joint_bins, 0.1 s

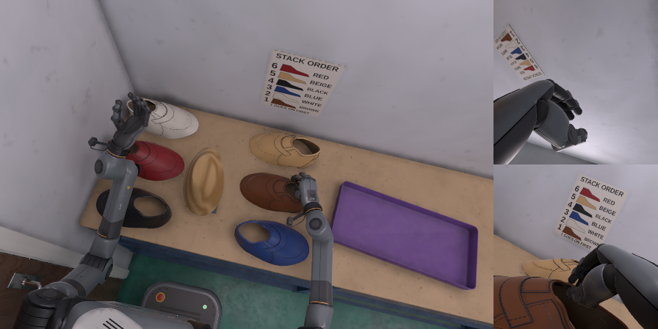R joints 7 59 -13 82 -62 19 132, 652 -369 98, 51 32 -80, 83 6 55, 5, tips 17 36 124, 25 59 125, 6 56 125, -13 55 121. L joints 21 5 0 101 -51 15 -98, 640 195 446, 31 3 95, -78 58 23, 25, tips 17 -26 123, 25 -68 125, 6 -68 124, -15 -69 121. Torso joints 660. Camera 190 -175 1221, 40 0 -92, 19 -98 9

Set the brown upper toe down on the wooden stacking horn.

128 128 128 128 128 128 128 0 128 129 128 128 127 128 128 129 128 128 128 128 131 124 128 127 132 125 133 68 128 128 128 128 128 128 128 128 128 128 128 128 128
